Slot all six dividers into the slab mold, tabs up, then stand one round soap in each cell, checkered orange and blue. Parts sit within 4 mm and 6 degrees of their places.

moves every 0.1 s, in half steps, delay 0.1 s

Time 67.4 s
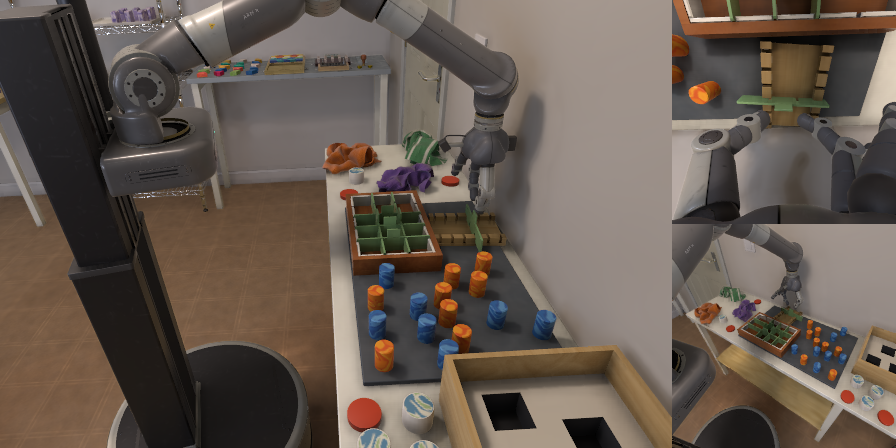C532 R585633480500600500505500600037t500468676i530624657m500529678r470625657e498518494

R498530501
R500534500
R500532500t500504500m500497500
R500522500t500505500m500496500
R500514500m500496500
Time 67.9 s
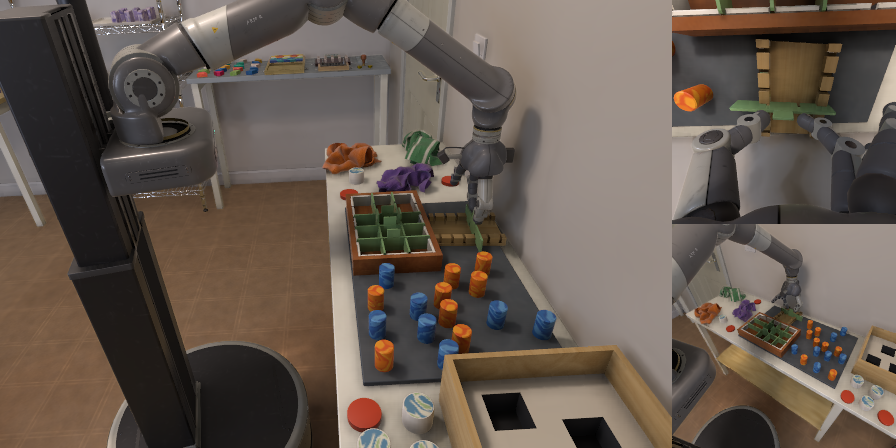C532 R585641480500600500505500600033t500471676i530624657m500527678r470625657e499522494

Rt500505500m500496500
R499504498t500502499i500499501r500499501
Rt500505499i500495504m500492498r500496503
Rt500508497i500493506m500486495r500493506
R500500500t500509497i500492506r500493506
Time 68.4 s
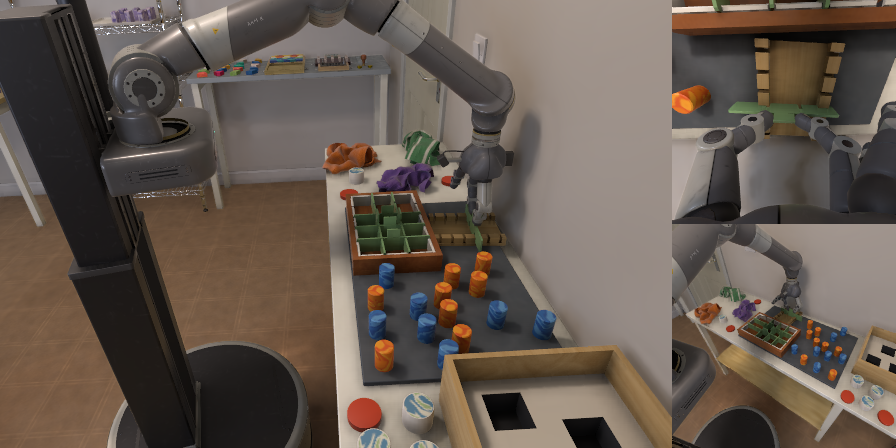C532 R584642480501600500505500600026t500474675i530621660m500523677r470621660e500523494

Rt500510497i500492506m500486495r500492506
R500496500i500492506m500487496r500492506
R500478500i500492505r500492506
R498458501i500492505r500492505
R491434504500504500500i500492505m500486496r500492505
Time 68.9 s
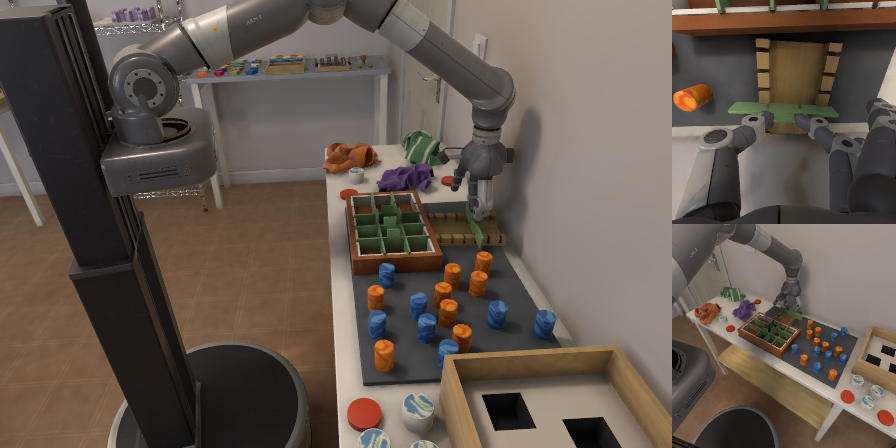C532 R584637480501600500505500600025t500475675i530608669m500523677r470610669e499520494

R483422507500512500500t500508498i500492505e473450517
R465438516498530501500i500492505r500494503
R449466525497546502500i500492504r500495503
R443484527497552502500t500509497r500495503
R442494525497554502500r500495502
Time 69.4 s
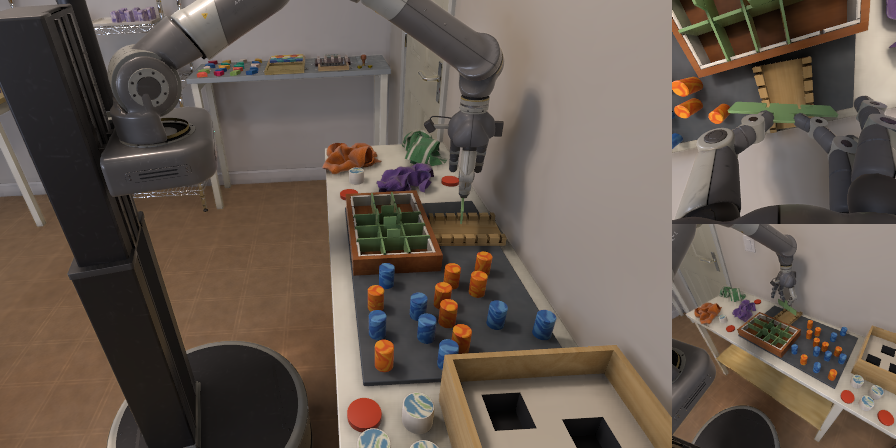C532 R574624485500600498536501593025t500475676i530597675m500523678r470601674e489507502

R440500526498554504500i500497501m500487495r500498501
R441500528498554504500e464488549
R440500526498554504500m500487496r500497501e462492550
R440500526498552504500r500498501
R440500526498552504500
